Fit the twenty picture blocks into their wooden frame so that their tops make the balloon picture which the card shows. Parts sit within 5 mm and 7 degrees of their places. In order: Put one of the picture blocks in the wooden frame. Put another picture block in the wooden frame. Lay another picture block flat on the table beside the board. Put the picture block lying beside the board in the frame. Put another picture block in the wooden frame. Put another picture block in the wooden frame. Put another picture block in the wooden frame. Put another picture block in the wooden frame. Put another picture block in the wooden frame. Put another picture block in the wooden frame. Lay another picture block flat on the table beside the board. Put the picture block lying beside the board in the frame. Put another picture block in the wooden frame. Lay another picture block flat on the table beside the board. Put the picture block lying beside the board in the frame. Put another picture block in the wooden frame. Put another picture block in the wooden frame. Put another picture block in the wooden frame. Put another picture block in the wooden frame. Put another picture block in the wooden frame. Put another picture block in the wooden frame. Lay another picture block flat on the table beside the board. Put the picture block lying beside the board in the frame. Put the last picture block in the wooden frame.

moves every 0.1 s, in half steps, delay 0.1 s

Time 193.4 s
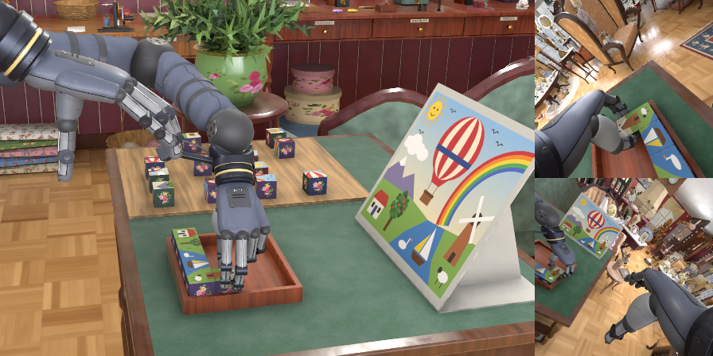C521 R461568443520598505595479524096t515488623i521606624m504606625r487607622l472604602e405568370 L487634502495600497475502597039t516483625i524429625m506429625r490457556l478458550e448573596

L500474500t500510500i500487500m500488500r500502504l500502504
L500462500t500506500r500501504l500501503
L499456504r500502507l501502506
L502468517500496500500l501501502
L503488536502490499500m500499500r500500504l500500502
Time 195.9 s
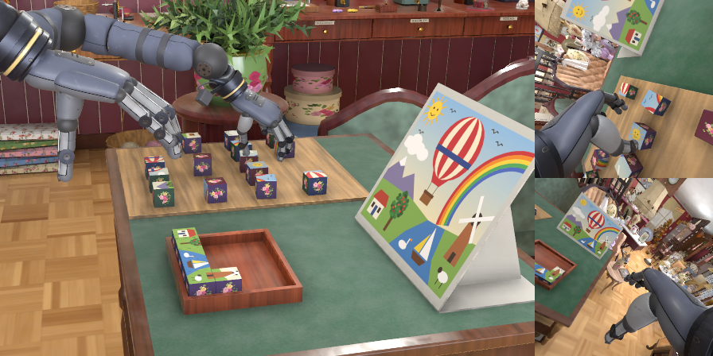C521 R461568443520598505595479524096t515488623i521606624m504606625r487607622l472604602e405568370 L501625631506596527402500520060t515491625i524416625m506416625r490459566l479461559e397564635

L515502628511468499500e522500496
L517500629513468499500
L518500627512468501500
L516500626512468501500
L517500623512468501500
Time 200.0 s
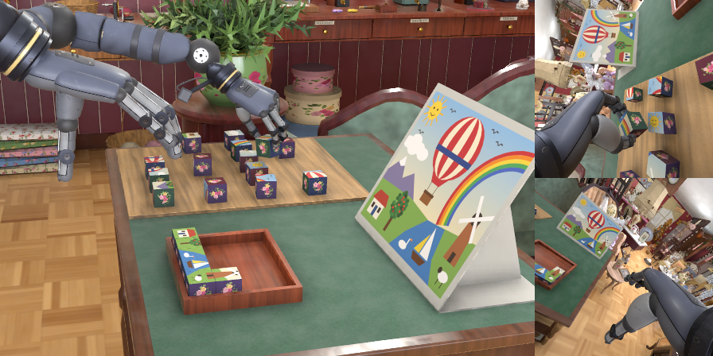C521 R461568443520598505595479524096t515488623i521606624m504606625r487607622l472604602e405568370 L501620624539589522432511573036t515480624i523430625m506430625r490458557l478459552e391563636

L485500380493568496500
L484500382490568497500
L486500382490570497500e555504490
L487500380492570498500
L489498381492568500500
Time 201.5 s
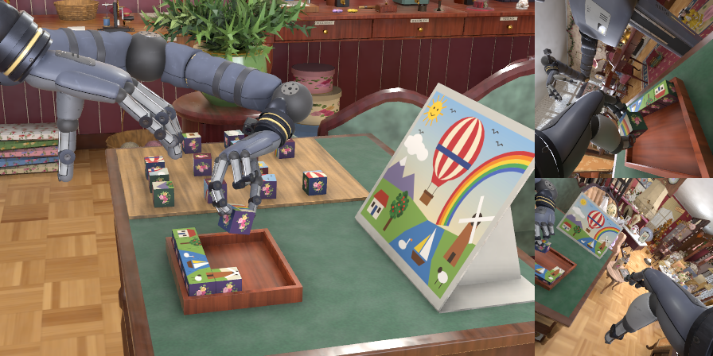C521 R461568443520598505595479524096t515488623i521606624m504606625r487607622l472604602e405568370 L489620530498586449583530548036t515481624i524430625m507430625r490457556l478458551e446572599

L494506438499534502500
L497506466499518502500
L498504485500508500500
hold
hold
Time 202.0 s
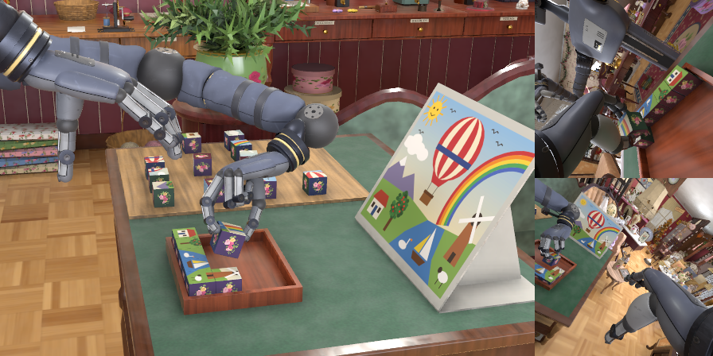C521 R461568443520598505595479524096t515488623i521606624m504606625r487607622l472604602e405568370 L487621515482585450592533523036t515481624i524430625m507430625r490457556l478458551e454575580

Lt502489498m499505499
L500500500
L500502500499500502500
L502508501500498508500
L504514499500498515500
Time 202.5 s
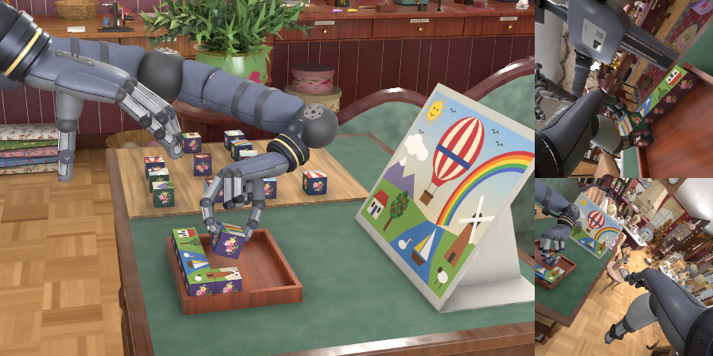C521 R461568443520598505595479524096t515488623i521606624m504606625r487607622l472604602e405568370 L487622515482585450592533523036t516481624i524430625m506430625r490457556l478458551e454575580

L503522497501500513500
L501528498
L500532500
L500534500
L499528498
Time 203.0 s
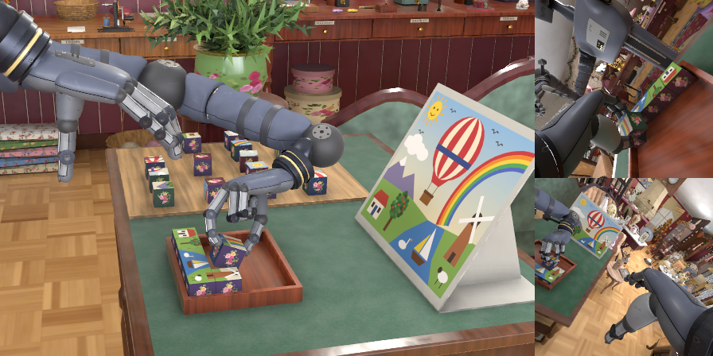C521 R461568443520598505595479524096t515488623i521606624m504606625r487607622l472604602e405568370 L488628515476583450589540523036t516481624i524430625m506430625r490457556l478458551e455580574

L497522495
L497514495
L499508498
L499504498t500489498
L499504498
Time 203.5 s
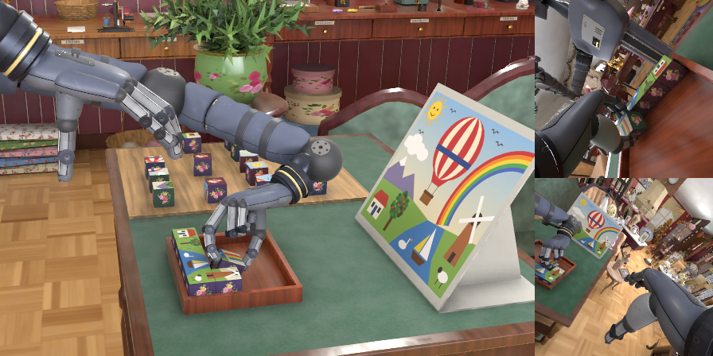C521 R461568443520598505595479524096t515488623i521606624m504606625r487607622l472604602e405568370 L487633514476583450589540524036t516481624i524430625m506430625r490457556l478458551e455583572

hold
hold
hold
Lt500495499i500503499m500502499
L501498498t500499500i500500501m500501500
Lt500501500i500498500m500498500
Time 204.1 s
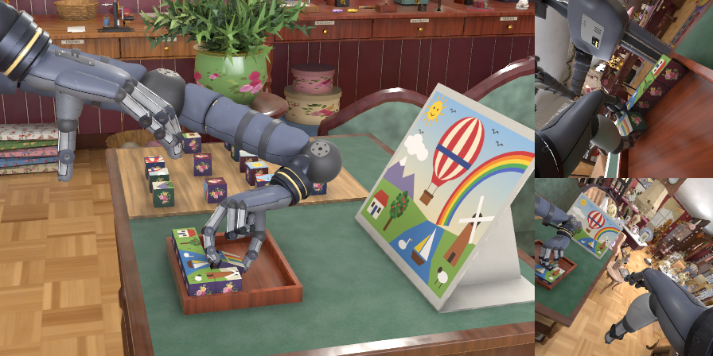C521 R461568443520598505595479524096t515488623i521606624m504606625r487607622l472604602e405568370 L487634514476583450589540523037t515482624i524430626m506430625r490457556l478458551e455583572

L500496500t500502500i500497500m500497500
L500488500t500504500i500496500m500496500
L499474502t500507500i500491500m500491500r500501502l500501501e501480511
L499456502500498500500t500508500i500489500m500489500r500503503l501503503
L498446506r500502506l500501504
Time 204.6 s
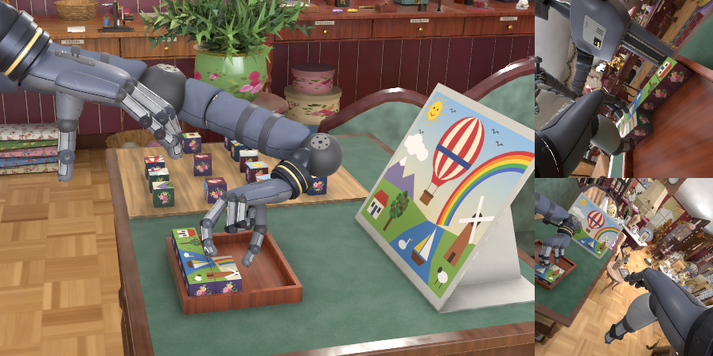C521 R461568443520598505595479524096t515488623i521606624m504606625r487607622l472604602e405568370 L487629514476583450589540524050t515487625i524422626m506422626r490458557l478459551e455581573

L495460517502492501500r500501504l500501503
L493482535502482499500t500501500r500500503l500499504
L487496565505466497500i499499500r500500502l501501504e457488613
L478498591509452498500r500500502l501501504e433484641
L472498611511440499500r500500502e407480653
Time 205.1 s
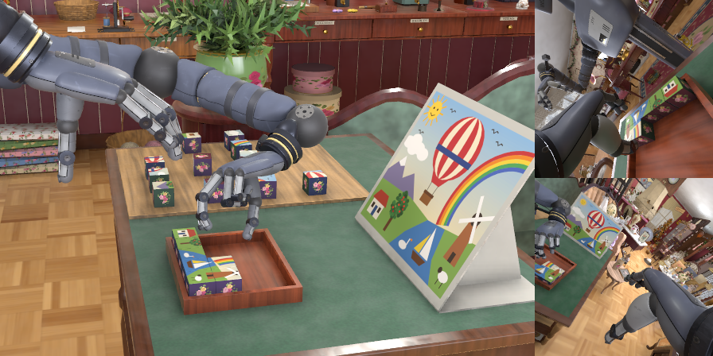C521 R461568442520598505595479524096t515488623i521606624m504606625r487607622l472604602e405568370 L486623524487586450583537541061t515491624i524416626m506416625r490460563l479460558e451576589

L470498618510434501500r500500502e386476645
L469498622512432501500r500500502
L471498623512434503500
L472500621511434505500
L474500621511434505500
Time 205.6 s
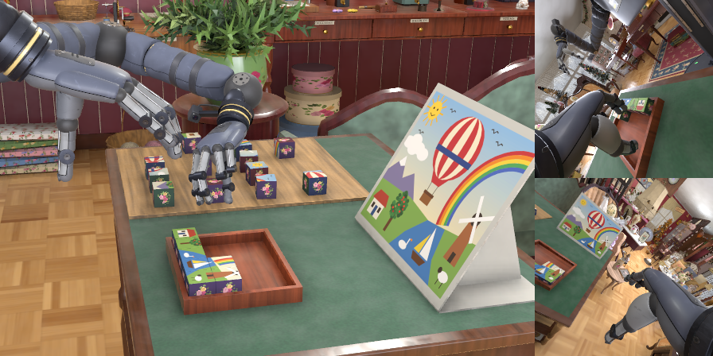C521 R461568443520598505595479524096t515488623i521606624m504606625r487607622l472604602e405569370 L478623559516591462538530588061t515491624i523415626m506416625r490460566l479461559e414569628

L474498619511434507500
L474498619510434509500
L474500619508434508500
L476500620508434508500
L476500620507434512500
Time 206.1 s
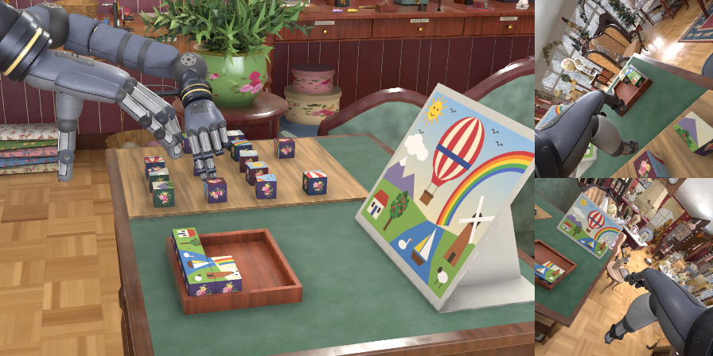C521 R461568443520598505595479524096t515488623i521606624m504606625r487607622l472604602e405569370 L472623592526595484478522595061t515491624i523415626m506416625r490460566l479461560e383562638

L477500618505434512500
L478500618503434511500e430482498
L478500620503434513500e441482495
L479500623503432513500e452478493
L477500622501432513500e460480493
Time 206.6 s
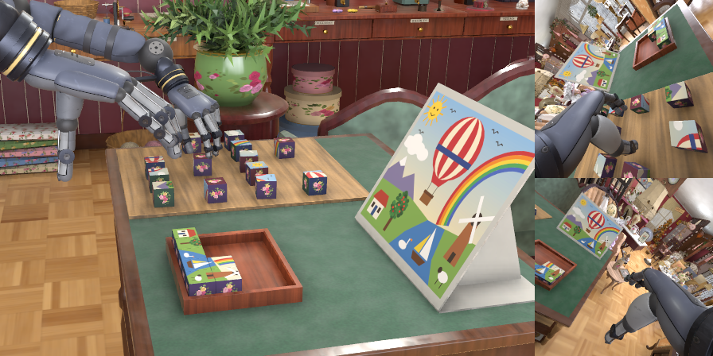C521 R461568443520598505595479524096t515488623i521606624m504606625r487607622l472604602e405568370 L466623621520598499429515569061t515491624i523415626m506416625r490460566l479461560e368557637

L480498621499434512500e477476494
L480500621497434512500e489474495
L479500623494434513500e497480497
L479498623493434511500
L478500618494436509500
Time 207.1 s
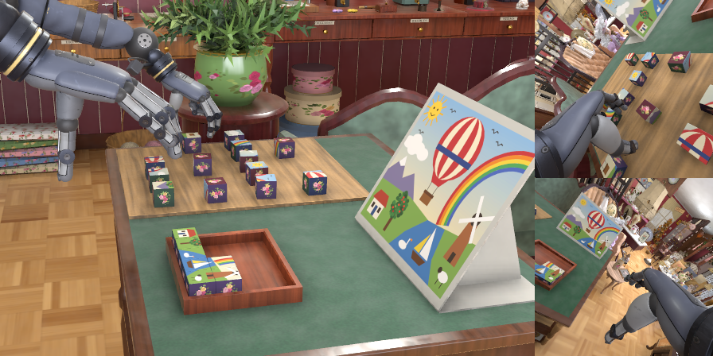C521 R461568443520598505595479524096t515488623i521606624m504606625r487607622l472604602e405568370 L460623654507600504401506514061t515491624i523415626m506416625r490460566l479461560e362552636

L481504609494440509500
L487512588494452507500
L490522561497466505500
L495524534499482502500
L498520514500492500500
